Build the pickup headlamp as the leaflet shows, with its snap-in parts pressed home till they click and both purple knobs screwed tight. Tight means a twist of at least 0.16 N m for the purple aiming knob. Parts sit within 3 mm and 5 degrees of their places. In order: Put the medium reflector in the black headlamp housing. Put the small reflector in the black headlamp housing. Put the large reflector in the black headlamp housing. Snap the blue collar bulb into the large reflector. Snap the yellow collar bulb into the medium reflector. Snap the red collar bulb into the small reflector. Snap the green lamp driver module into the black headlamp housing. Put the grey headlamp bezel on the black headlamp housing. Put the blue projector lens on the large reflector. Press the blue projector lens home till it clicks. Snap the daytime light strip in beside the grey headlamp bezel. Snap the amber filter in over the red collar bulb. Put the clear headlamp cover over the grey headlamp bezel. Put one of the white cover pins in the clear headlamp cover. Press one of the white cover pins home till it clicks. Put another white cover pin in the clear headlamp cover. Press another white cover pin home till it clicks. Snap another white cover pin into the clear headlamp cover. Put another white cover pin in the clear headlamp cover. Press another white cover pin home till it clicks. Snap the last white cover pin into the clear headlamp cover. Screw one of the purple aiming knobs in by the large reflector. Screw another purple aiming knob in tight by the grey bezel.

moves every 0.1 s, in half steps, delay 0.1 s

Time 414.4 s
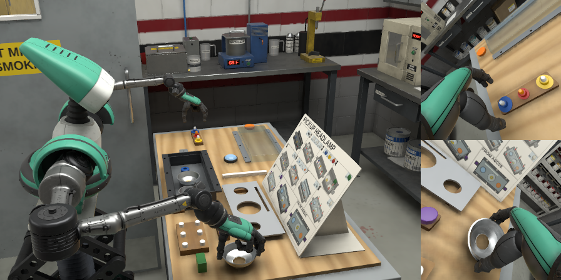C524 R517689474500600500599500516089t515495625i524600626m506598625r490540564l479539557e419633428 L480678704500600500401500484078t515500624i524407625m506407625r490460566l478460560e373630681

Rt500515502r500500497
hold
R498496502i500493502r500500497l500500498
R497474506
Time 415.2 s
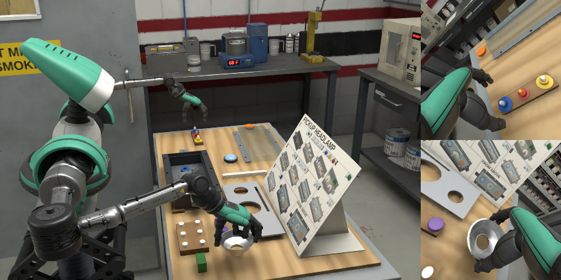C524 R514677482501600500598499519089t515494624i524599626m506597625r490540558l479540552e420633428 L480678704500600500401500484078t515500624i524407625m506407625r490460566l478460560e373630681

R467460602500484502500r499501499l500501499
R465472606500482502500
R465478606500482500500
R462484607500482500500t499516502r500502499e564538529
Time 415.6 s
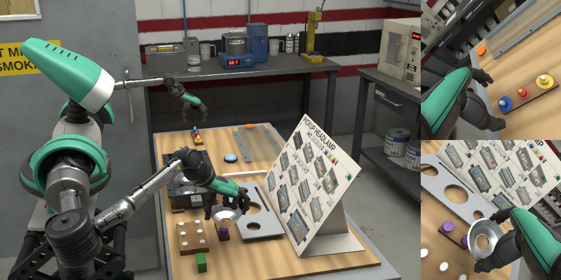C524 R507671503500600500595500531089t515494624i524599626m506597625r490541557l478541551e430641431 L480678704500600500401500484078t515500624i524407625m506407625r490460566l478460560e373630681

R464486608502482500500
R464488608502480500500
R464492608502480502500
R464492610500480502500
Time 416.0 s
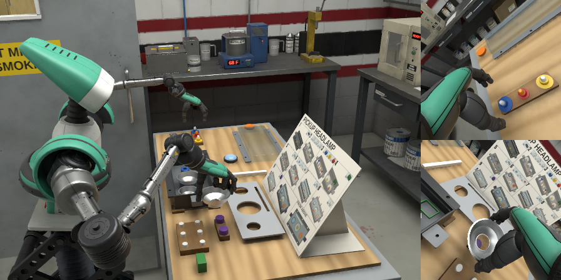C524 R500668525500600500590500543089t514494624i524599626m506597625r490542556l478541551e445649440 L480678704500600500401500484078t515500624i524407625m506407625r490460566l478460560e373630681

R464492610500480500500
R464494610500480500500
R464496608500480500500e566512580
R464498608502480500500t501515502r500501500
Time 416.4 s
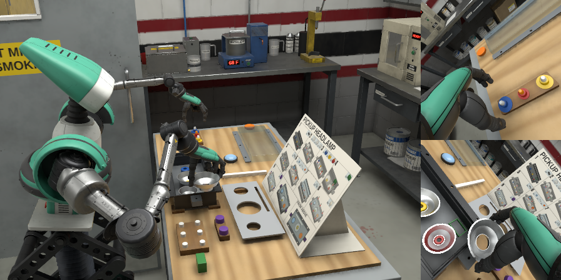C524 R493667547500600499583500555089t514494624i524599626m506597625r490542556l478541551e460654456 L480678704500600500401500484078t515500624i524407625m506407625r490460566l478460560e373630681

R462498609502480500500
R462500609502480500500
R464500610502480500500
R464504608500482500500
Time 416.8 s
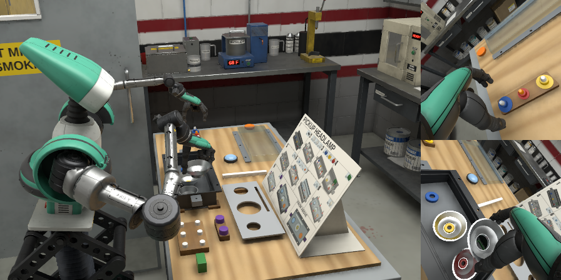C524 R485667569500600500575500566089t515494624i524599626m506597625r490543556l478541551e470655475 L480678704500600500401500484078t515500624i524407625m506407625r490460566l478460560e373630681

R464506608500484500500
R462508607502484500500
R464510608502484498500
R465518606502486498500e506494590
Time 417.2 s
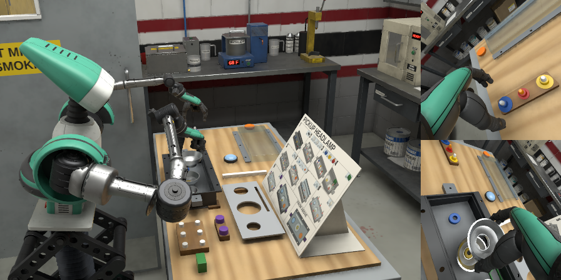C524 R478669591500600499567501575089t515494624i524599626m506597625r490543556l478541551e474655495 L480678704500600500401500484078t515500624i524407625m506407625r490460566l478460560e373630681

R467526602502488500500e501496583
R475536579
R483540552
R492528523
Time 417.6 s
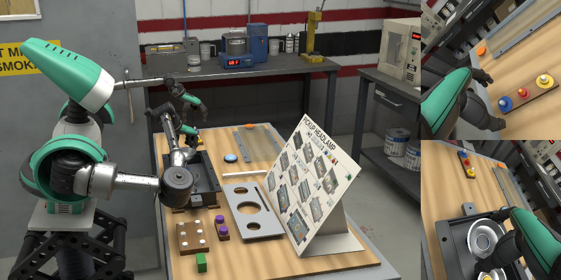C524 R473676608500600499562501578089t515494624i524599626m506597625r490543556l478541551e474655509 L480679704500600500401500484078t515500624i524407625m506407625r490460566l478460560e373630681

R497512506
hold
hold
hold
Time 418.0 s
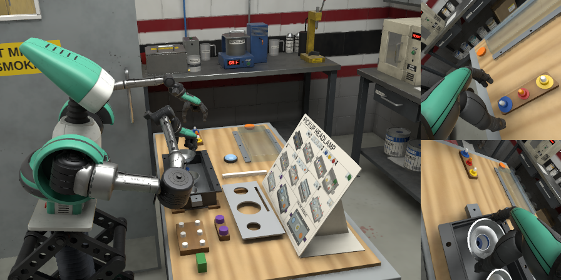C524 R472677609500600500563500578089t515494624i524599626m506597625r490543556l478541551e473656509 L480678704500600500401500484078t515500624i524407625m506407625r490460566l478460560e373630681

R504508501
R504516501502500502500
R504524501
R502526500
R500526500
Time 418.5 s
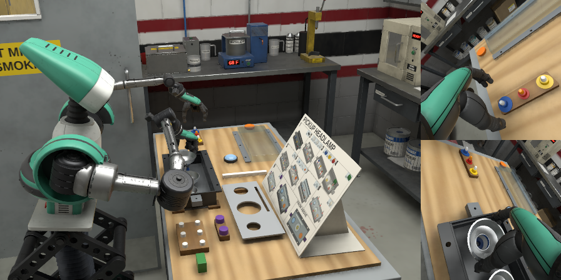C524 R473681609499600501563500578089t515494624i524599626m506597625r490543556l478541551e473658508 L480678704500600500401500484078t515500624i524407625m506407625r490460566l478460560e373630681

R500522500
R500518500
R500514500
R500512500
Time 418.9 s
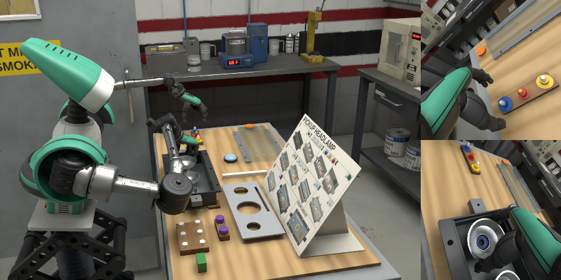C524 R473685609499600501562500578089t515494624i524599626m506597625r490543556l478541551e472660508 L480678704500600500401500484078t515500624i524407625m506407625r490460566l478460560e373630681

R500510500
R500506498
hold
hold
